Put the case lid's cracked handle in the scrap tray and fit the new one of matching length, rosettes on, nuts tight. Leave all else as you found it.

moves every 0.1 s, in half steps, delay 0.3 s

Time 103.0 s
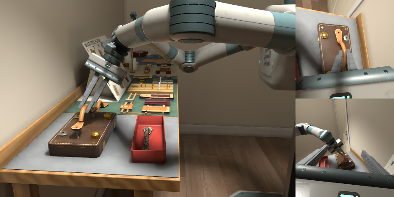C517 R468532547464507407411526536128e557569643 L447579469452581467413452508013e524507420

L503502499
L504504500503500499500
L504510500
L504514500
L503520499
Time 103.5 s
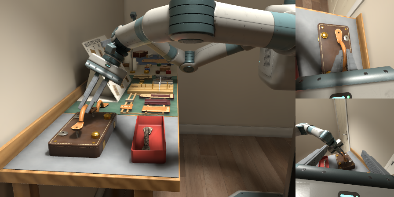C517 R468532547464507407411526536128e557569643 L447580469452581467413452508013e524507421

L503526499
L503526499
L502524501
L502516501
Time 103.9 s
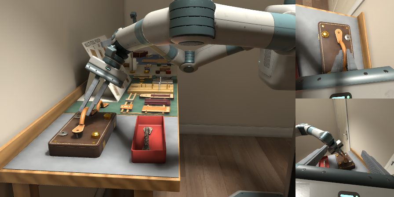C517 R468532547464507407411526536128e557569643 L447582469452582468413452507013e524508420

hold
hold
hold
L503500499500500500521
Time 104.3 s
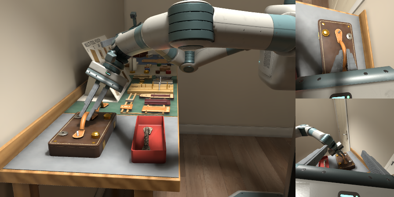C517 R468532547464507407411526536128e557569643 L447586469452582468413452508013e524510420

hold
hold
hold
L504496502
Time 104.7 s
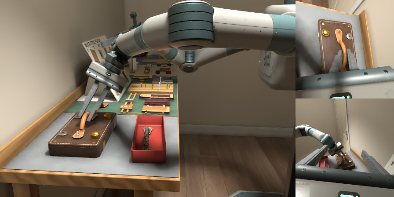C517 R468532547464507407411526536128e557569643 L447586469452582468413452508033e524510420

L507490504
L511482506
L515472510e500484504
L519464511503498499504e501478503
L518456505514490492500e505478496
